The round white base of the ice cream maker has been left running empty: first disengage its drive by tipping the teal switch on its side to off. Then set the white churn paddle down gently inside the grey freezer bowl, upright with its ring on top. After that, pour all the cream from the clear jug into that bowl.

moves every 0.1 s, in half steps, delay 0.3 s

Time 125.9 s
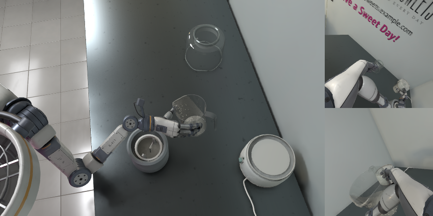C563 R519741361575536556564482426096t516485622i521612620m504610625r488607622l472604603e417746306 L388652436571538441441486421096t515512623i521394624m504394625r487393622l472396602e307691448

R510560543508510508500
R503572522505504505500
R500574510
R499562504
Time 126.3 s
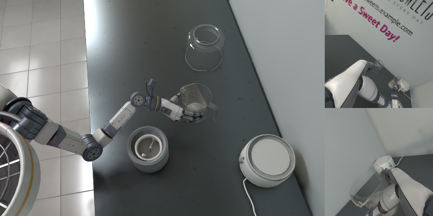C563 R524750376578540548554497416096t516485622i521612620m504610625r488607622l472604603e423748330 L388652436571538441441486421096t515512623i521394624m504394625r487393622l472396602e307691448

R500544500
R500522500
hold
hold
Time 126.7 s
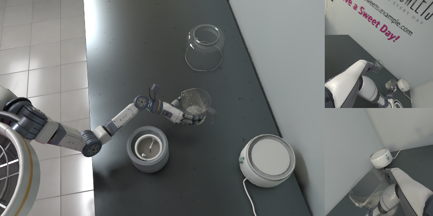C563 R524765378578541548553499415096t516485622i521612620m504610625r488607622l472604603e421748335 L388652436571538441441486421096t515512623i521394624m504394625r487393622l472396602e307691448

hold
hold
hold
R500500498
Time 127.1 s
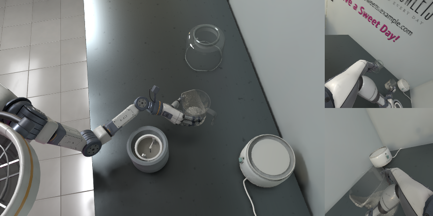C563 R524767378578541548553499415096t516485622i521612620m504610625r488607622l472604603e421749335 L388652436571538441441486421096t515512623i521394624m504394625r487393622l472396602e307691448

R500506500
R500510500
R498510500500500502500
R498510500
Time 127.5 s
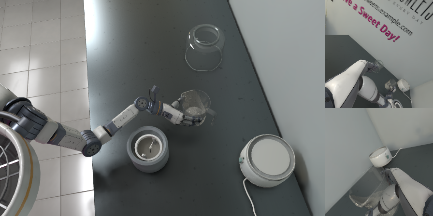C563 R524767378578541548553499415096t516485622i521612620m504610625r488607622l472604603e421749335 L388652436571538441441486421096t515512623i521394624m504394625r487393622l472396602e307691448

R498510500
R500498500
hold
hold
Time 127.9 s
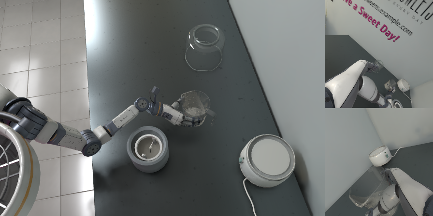C563 R524769378578541548553500415096t516485622i521612620m504610625r488607622l472604603e421749335 L388652436571538441441486421096t515512623i521394624m504394625r487393622l472396602e307691448

hold
hold
hold
hold
